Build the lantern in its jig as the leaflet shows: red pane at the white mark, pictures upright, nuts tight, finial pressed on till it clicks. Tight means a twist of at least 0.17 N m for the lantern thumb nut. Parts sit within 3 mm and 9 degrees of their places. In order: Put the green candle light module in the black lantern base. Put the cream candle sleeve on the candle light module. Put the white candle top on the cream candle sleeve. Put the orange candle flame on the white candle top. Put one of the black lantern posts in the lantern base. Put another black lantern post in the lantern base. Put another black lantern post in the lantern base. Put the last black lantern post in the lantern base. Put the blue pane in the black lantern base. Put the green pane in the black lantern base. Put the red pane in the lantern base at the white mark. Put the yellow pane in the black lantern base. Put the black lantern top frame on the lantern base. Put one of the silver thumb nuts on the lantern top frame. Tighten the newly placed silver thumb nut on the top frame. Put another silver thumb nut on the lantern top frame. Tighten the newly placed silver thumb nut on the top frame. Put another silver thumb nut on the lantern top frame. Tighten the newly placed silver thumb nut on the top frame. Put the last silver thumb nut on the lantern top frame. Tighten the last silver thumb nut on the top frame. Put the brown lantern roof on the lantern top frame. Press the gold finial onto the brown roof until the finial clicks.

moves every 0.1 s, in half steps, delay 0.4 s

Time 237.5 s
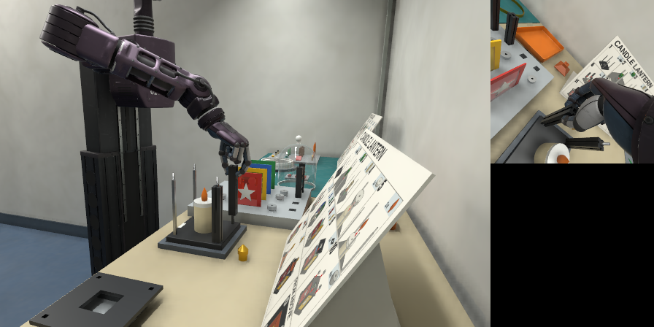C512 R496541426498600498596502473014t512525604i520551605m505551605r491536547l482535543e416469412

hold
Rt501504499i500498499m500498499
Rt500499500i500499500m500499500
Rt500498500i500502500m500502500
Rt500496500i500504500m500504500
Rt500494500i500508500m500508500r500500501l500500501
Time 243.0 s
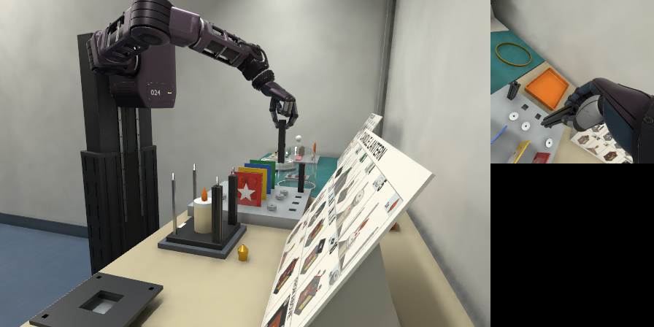C512 R526514461502600501595498470013t512526604i521551605m505552605r492534550l482533544e451458431

R408488426502500499500e380506464
R406490426e377510473
R406488426501500497500e371514482
R406488426
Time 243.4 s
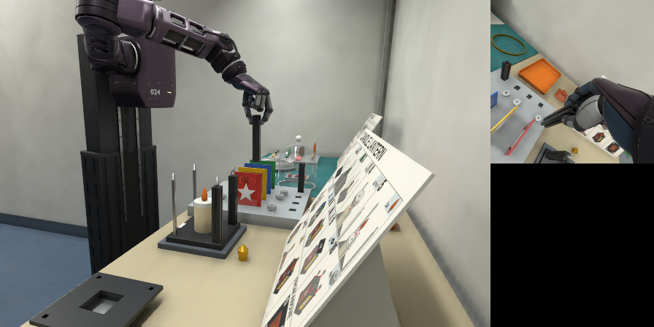C512 R508511446504600502595497470013t512526604i521551605m505552605r492535548l482534543e430456418

R408488426
R408488426500500500500
R412488429502500499500
R418492434502500499500
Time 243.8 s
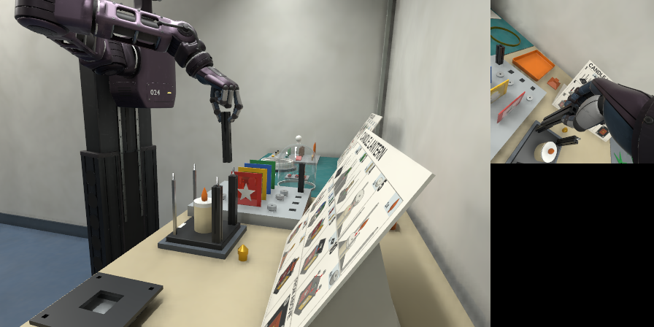C512 R489509430506600503595495470013t512526604i521551605m505552605r492535548l482534543e405457412

R437496448
R455502465500500500500
R479510483
R494514494
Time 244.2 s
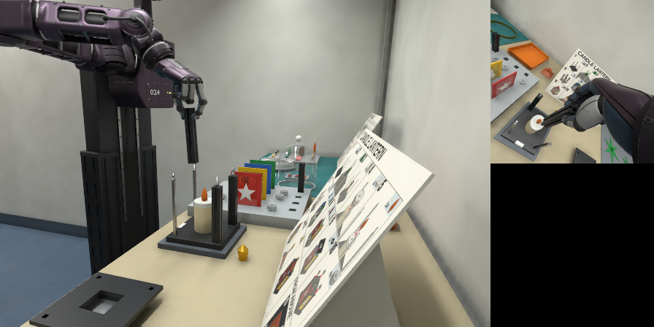C512 R471507415507600504595495470013t512526604i521551605m505552605r492535548l482534543e381463414

R500510500
R501504502
hold
hold
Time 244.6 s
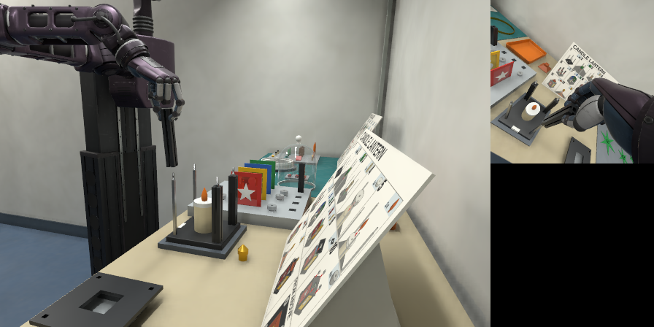C512 R463508409507600504595494470013t512526604i521551605m505552605r492535548l482534543e371467417

R501500502
R501504502499506498500
R501508502498510497500
R501510502
R502510503
R502508503
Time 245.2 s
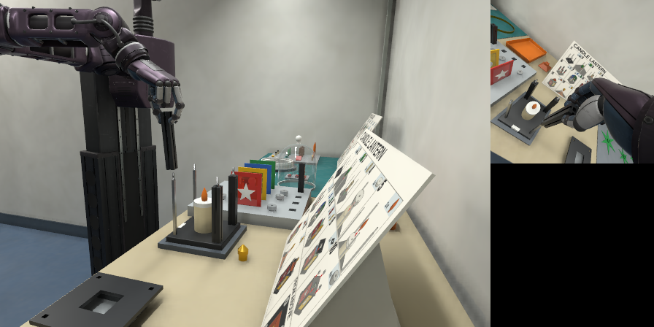C512 R463509408507600504595494470013t512526604i521551605m505552605r492535548l482534543e370467417

R501508502
R499506503
R498506501
R498506501
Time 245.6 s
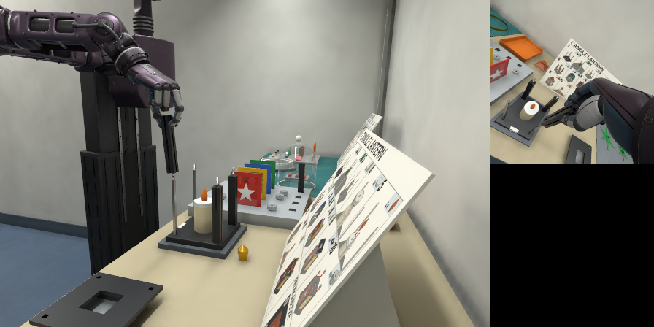C512 R463511408509600503594493466013t512526604i521551605m505552605r492535548l482534543e370467417

R498508501
R499508503
R502510503
R502510503
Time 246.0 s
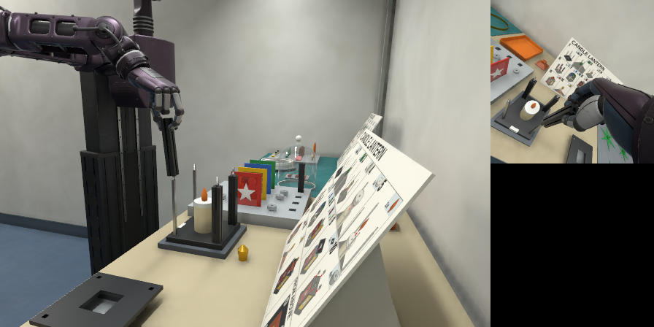C512 R463512408509600503594493466013t512526604i521551605m505552605r492535548l482534543e370468417

R502510503
R501506502
hold
R501500502
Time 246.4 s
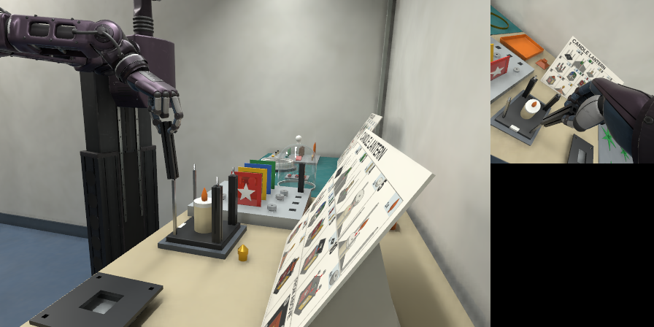C512 R462514408509600503594493466013t512526604i521551605m505552605r492535548l482534543e370468417

hold
hold
hold
R510508508495502511500t503514496i498491497m500493497r500501499l500501500
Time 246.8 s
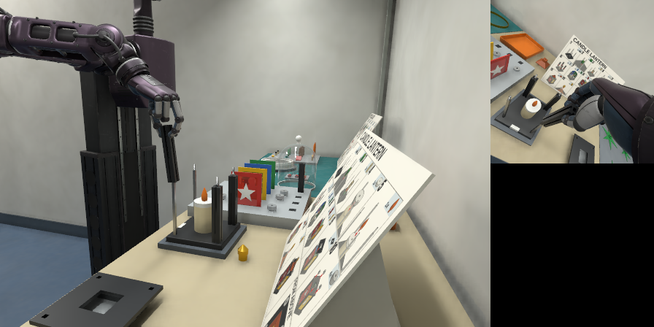C512 R463516408509600503594493466013t512526604i521551605m505552605r492535548l482534543e370468417

R519518511490502518500t503512497m500494498
R519532511491502515500i498492498
R509544506t502511497i498493498m500495498e521496496
R501554504t501511497m500496498
R498556501
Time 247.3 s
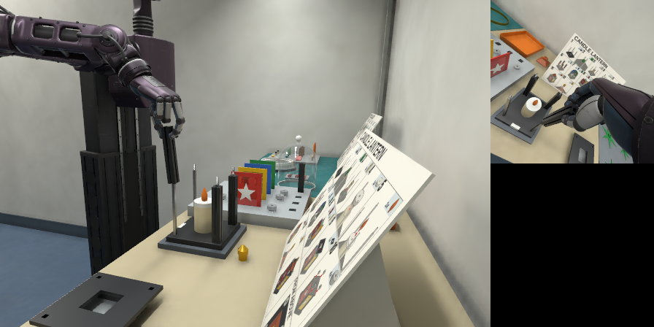C512 R463517409504600501594496465013t513526604i521551605m505552605r492535547l482534543e371468417

R499560503i499494498
R501560502t501510497
R502558503
R499558503m500496499
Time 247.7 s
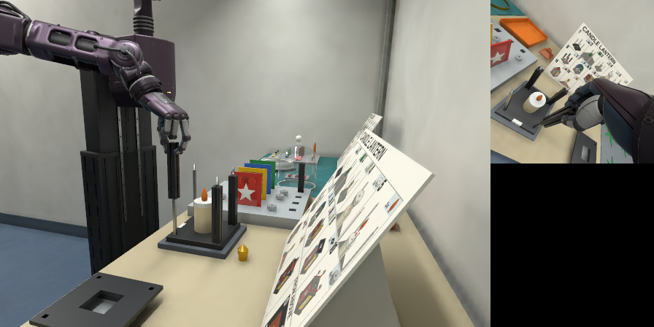C512 R465526409500600498594500465013t513525605i520551606m505551605r492536547l482535543e377467415

R499552503
R499544503
R501526502
hold
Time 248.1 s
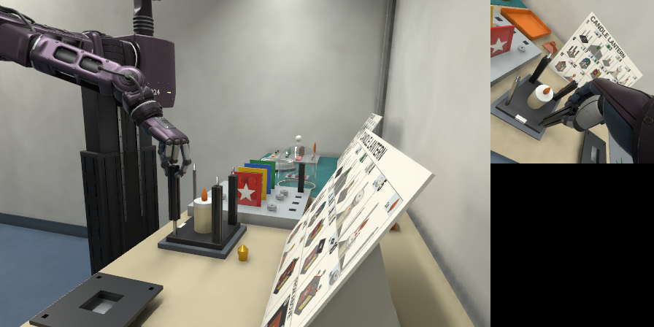C512 R465538409500600498594500465013t512525604i520551606m505551605r492536547l482535543e380469414

hold
hold
Rt501505499i500497499m500498499
Rt499500500i500499500m500499500
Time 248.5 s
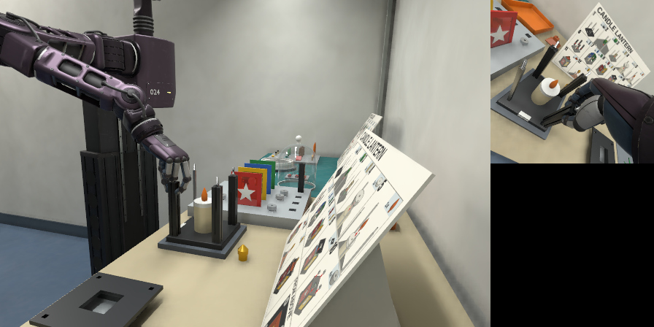C512 R465546409500600498594499465013t512525604i520551606m505552605r492536547l482535543e383472413

Rt500498500i500502500m500502500
Rt500496500i500504500m500505500
Rt500494500i500509500m500508500r500500501l500500501
Rt501495500r500499504l500499503
Rt501498500i500505500r500499503
Ri500501500r500499505l501499504
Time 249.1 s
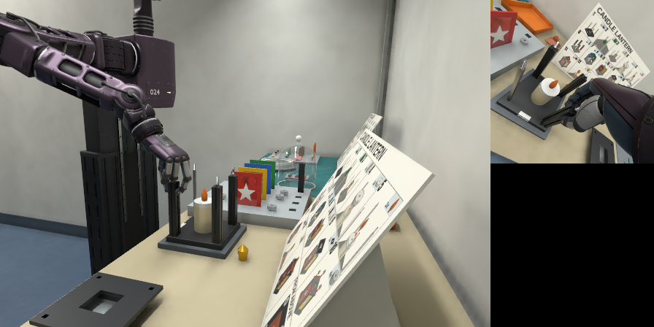C512 R465546409500600498594499465017t512523605i520552606m505553606r492536547l482535543e383472413

Rl500500503
Rr500500503
R499484503
R499460503r500500502l500500501
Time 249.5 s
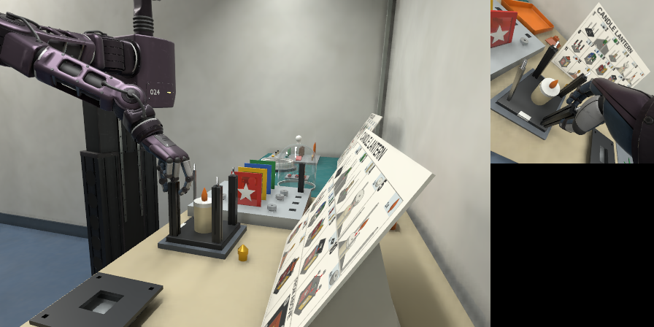C512 R465546409500600498594499465029t513518605i520560606m505560606r492535550l482534546e383472413

R504436507
R514426514r500499501l501499502
R533438531
R554464553501498502500e556480490
